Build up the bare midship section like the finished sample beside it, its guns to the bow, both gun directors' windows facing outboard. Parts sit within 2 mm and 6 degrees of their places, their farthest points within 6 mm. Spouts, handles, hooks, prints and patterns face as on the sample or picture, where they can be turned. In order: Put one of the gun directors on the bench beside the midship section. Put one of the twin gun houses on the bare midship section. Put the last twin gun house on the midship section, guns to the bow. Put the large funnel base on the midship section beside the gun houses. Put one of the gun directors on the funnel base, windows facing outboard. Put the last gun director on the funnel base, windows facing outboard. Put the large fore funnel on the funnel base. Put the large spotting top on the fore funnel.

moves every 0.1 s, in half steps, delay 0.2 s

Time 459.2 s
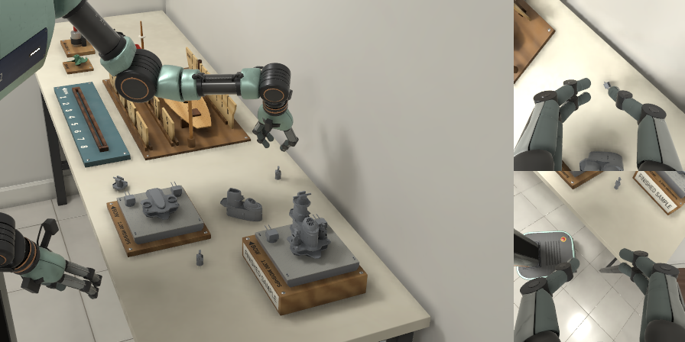C531 R414727521538579547591477465057t500462645i512537647m488537647e314668484 L512735673501590543590518460025t500522645i512480646m488480646e432680656

L501530504
L498524502500500498500
L498514500
hold
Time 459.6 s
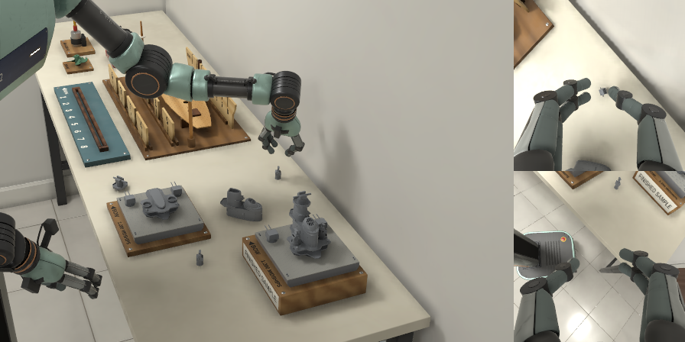C531 R414727521538579547591477465057t500462645i512537647m488537647e314668484 L513741674499590544592518465025t500522645i512480646m488480646e435678654

hold
hold
L496514501t500505500i500495500m500495500
L494532501
L496546501t500504500
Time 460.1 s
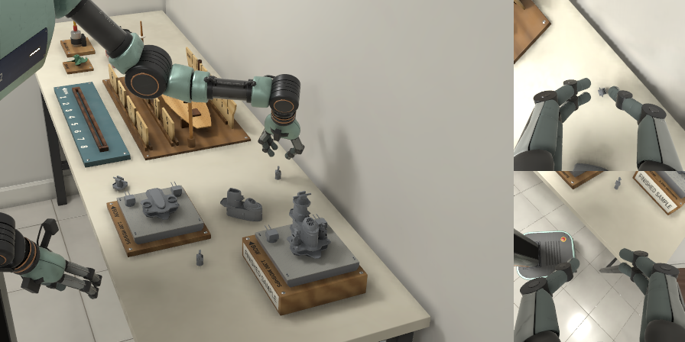C531 R414727521538579547591477465057t500462645i512537647m488537647e314668484 L513743674499590544592518465026t500522645i512479646m488479646e435678653

L498550500
L498540498
L496528501
L498512500
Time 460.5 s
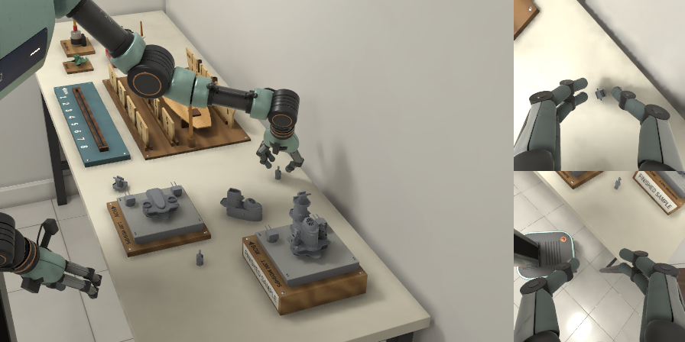C531 R414727521538579547591477465057t500462645i512537647m488537647e314668484 L513752674499590544592518465034t500526645i512475646m488475646e437677652

L498502500
hold
hold
hold
Lt500492500m500509500
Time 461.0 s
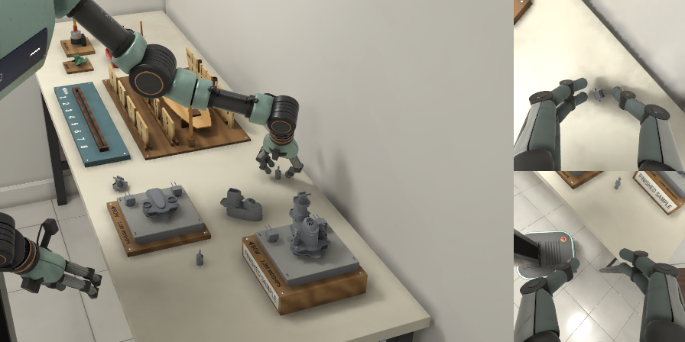C531 R414727521538579547591477465057t500462645i512537647m488537647e314668484 L513755674499590544592518465034t500526645i512475646m488475646e438676650

Lt500487500m500508501
Lt500487500m500508501
Lm500510500
hold
hold
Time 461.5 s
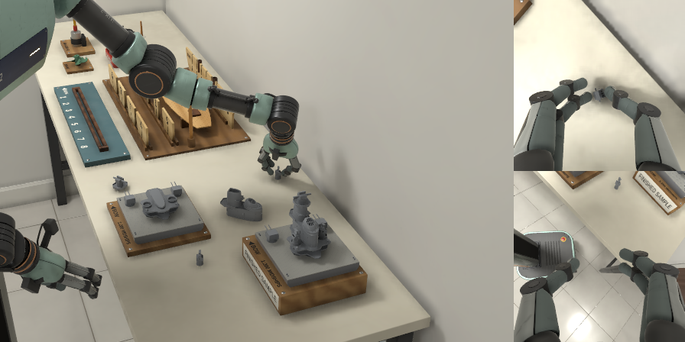C531 R414727521538579547591477465057t500462645i512537647m488537647e314668484 L513755674499590544592518465017t500514645i512475646m488484647e438676650

Lt500498500m500509498
Lt500497500m500512497
Lt500495499m500514496
Lt500493498m500515494
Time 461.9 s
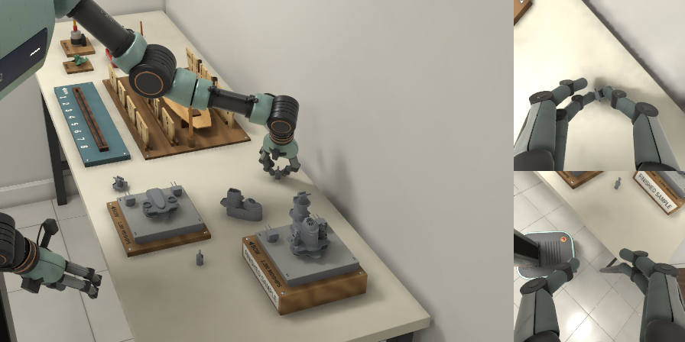C531 R414727521538579547591477465057t500462645i512537647m488537647e314668484 L513755674499590544592518465016t500514646i512475646m488488648e438676650

Lt500491497m500515493
Lt500489496
L498496502
L498484502
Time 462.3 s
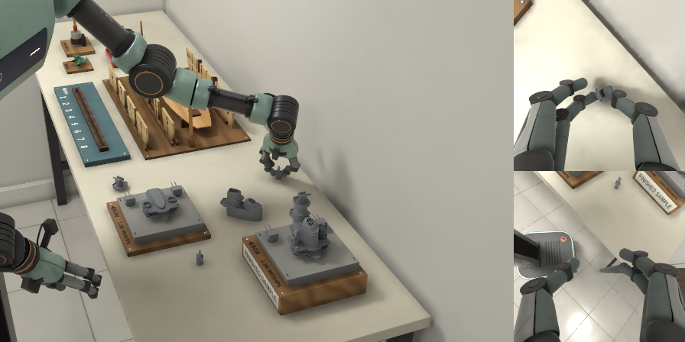C531 R414727521538579547591477465057t500462645i512537647m488537647e314668484 L513755674499590544592518465015t500514647i512475646m488490647e438676650

L498472502
L498464500
L498464500
L498478500
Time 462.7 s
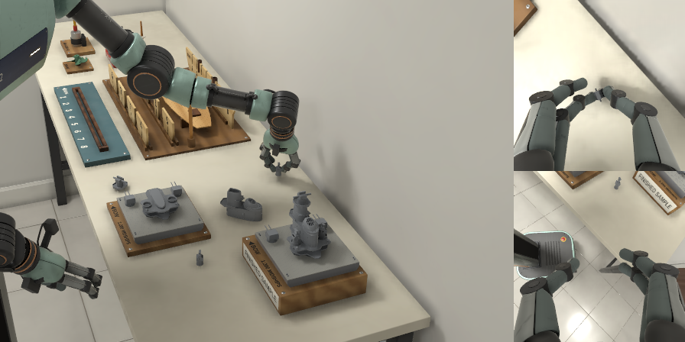C531 R414727521538579547591477465057t500462645i512537647m488537647e314668484 L513751674500590544592518465015t500514646i512475646m488489648e437677651

hold
hold
L493492493500508500500
L484484486500518498500
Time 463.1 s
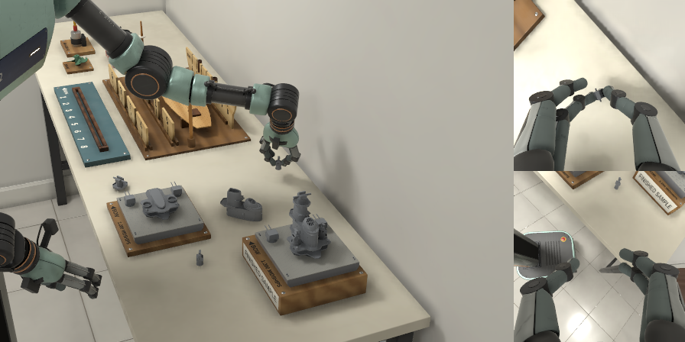C531 R414727521538579547591477465057t500462645i512537647m488537647e314668484 L513748674499590544592518465015t500514646i512475646m488489648e435678653

L475476479501526496500
L470470476501532496500
L470472474501536496500
L472474474501538496500
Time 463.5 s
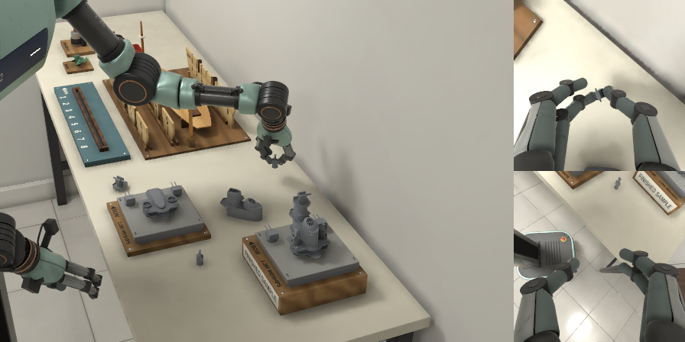C531 R414727522538579547591477465057t500462645i512537647m488537647e314668484 L509743670510589544584516448015t500514646i512475646m488489648e424685655

L472476474501538496500
L472480474499536496500
L470482474499536496500
L470482474499536496500
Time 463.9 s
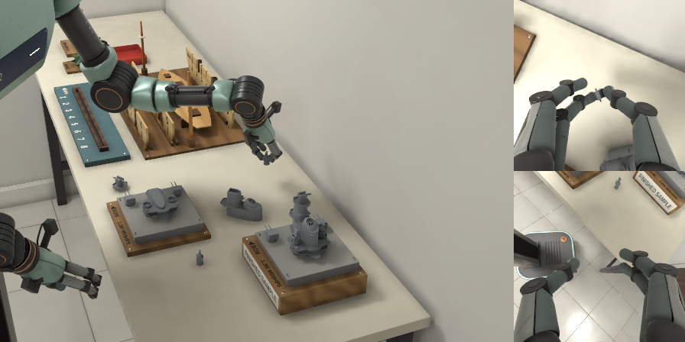C531 R414727521538579547591477465057t500462645i512537647m488537647e314668484 L503738663525589539566514427015t500514646i512475646m488489648e411690658

L472484474499536496500
L472486476499536496500
L472488476497536496500
L472488476497536496500
